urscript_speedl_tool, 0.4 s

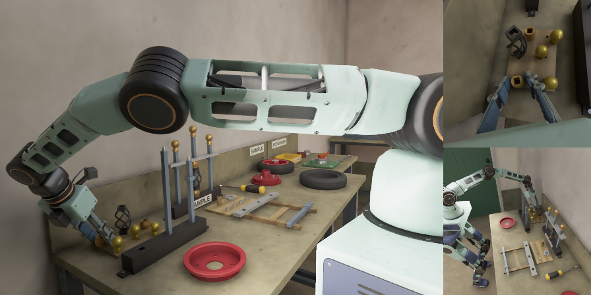R -330 334 706, 16 82 55, 96 0 -27, 40. Base. Camera 369, 0 15 99, 100 3 0

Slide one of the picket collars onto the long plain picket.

speedl(in_tool([0.000, 0.000, 0.000, 0.00, 0.00, 0.00]), a=5)
rq_move(253)
set_base([0.000, 0.000, 0.000])
